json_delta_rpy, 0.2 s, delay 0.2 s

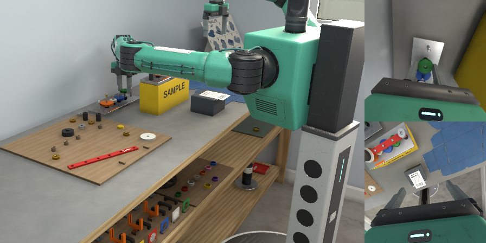R 489 -112 1184, 0 0 -100, 0 -100 0, 110. L 771 160 921, 0 -1 -100, -97 -24 0, 38. Base. Camera -630 1278 1496, 63 -68 -38, -72 -69 3

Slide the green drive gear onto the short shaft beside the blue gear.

{"left": {"position": {"x": -0.1, "y": -0.2, "z": -4.6}, "grip": 0.00}}
